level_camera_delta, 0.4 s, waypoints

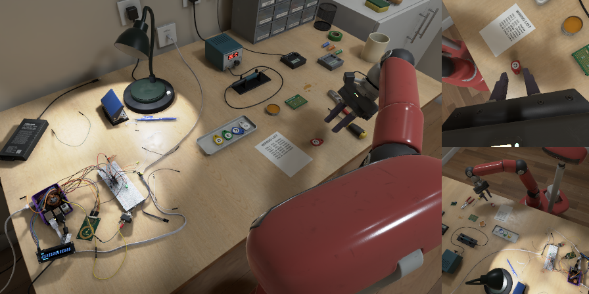R 354 616 603, -51 85 -16, -30 0 95, 33. Camera 693, 2 77 63, 100 -3 0

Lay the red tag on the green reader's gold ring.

R496514498500500499500
